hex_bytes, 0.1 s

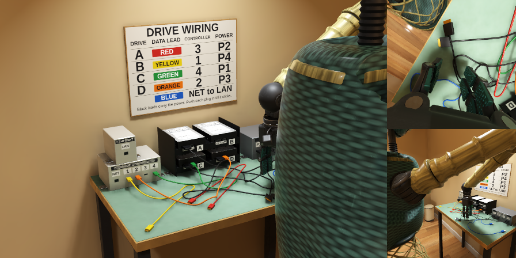R 233 555 1318, 5 100 5, -73 0 68, 51. Base. Camera 619, -1 30 95, 100 3 0

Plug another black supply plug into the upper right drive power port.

8B57EA83D7F08036B68A4800800800
